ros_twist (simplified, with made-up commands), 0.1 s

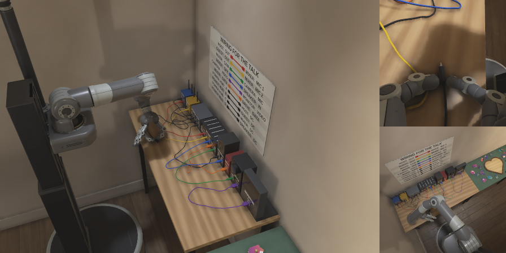R 489 155 8, 6 -69 -72, -98 -17 7, 12, tips 0 -18 158, 30 124 157, 0 17 160, -30 125 157. Base. Camera 155 -1349 1382, 26 72 -64, 94 -35 -1

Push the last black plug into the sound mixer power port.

twist: {linear: {x: 0.000, y: 0.000, z: 0.000}, angular: {x: 0.00, y: 0.00, z: 0.00}}
gripper: {position: 0.010}
thumb: {thumb_x: 0.000, thumb_y: 0.032, thumb_z: 0.000}
index: {index_x: 0.000, index_y: 0.000, index_z: 0.000}
middle: {middle_x: 0.000, middle_y: -0.033, middle_z: 0.000}
ring: {ring_x: 0.000, ring_y: 0.000, ring_z: 0.000}
cmd_vel: {linear: {x: 0.000, y: 0.000}, angular: {z: 0.00}}
